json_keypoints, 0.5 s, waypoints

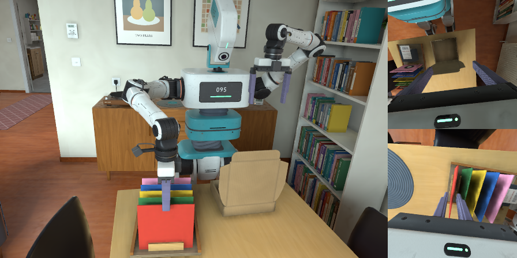R 599 -303 203, -3 0 -100, -99 11 3, 26. L 349 131 470, 0 0 -100, 0 100 0, 128. Base. Camera 1330 -383 730, -92 20 -35, 20 98 3
{"right": {"points": [603.3, -303.7, 322.9, 622.1, -305.8, 202.2, 576.1, -300.6, 203.8]}, "left": {"points": [349.5, 131.0, 590.0, 349.5, 205.0, 469.9, 349.5, 57.0, 470.0]}, "base": [0.0, 0.0, 0.000]}

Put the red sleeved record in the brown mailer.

{"right": {"points": [602.3, -303.3, 301.7, 621.5, -305.1, 181.0, 575.4, -300.0, 182.6]}, "left": {"points": [349.3, 130.7, 590.1, 349.3, 204.7, 470.1, 349.3, 56.7, 470.1]}}
